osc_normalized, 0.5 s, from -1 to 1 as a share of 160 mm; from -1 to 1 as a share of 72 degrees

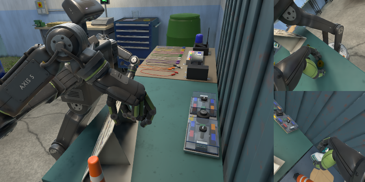R 401 -419 383, 0 0 -100, 97 26 0, 46, tips 15 16 124, 24 77 126, 6 77 125, -10 40 66, -21 39 59. L 70 341 15, 1 0 -100, 28 96 0, 43, tips 15 -18 124, 24 -76 125, 6 -76 125, -10 -40 67, -21 -39 60. Base. Camera 543 -759 660, -30 83 -48, 95 31 -5

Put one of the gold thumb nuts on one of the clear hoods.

[0.000, 0.000, 0.000, 0.000, 0.000, 0.000, 0.04, 0.000, 0.000, 0.000, 0.000, 0.000, 0.000, 0.000, 0.000, 0.000, 0.000, 0.000, 0.000, 0.000, 0.000, 0.000, 0.000, 0.000, 0.000, 0.000, 0.000, 0.000, 0.59, -0.001, -0.082, -0.006, 0.001, 0.075, -0.010, 0.000, 0.075, -0.005, 0.000, 0.000, -0.007, -0.001, 0.000, -0.007, 0.000, 0.000, 0.000]
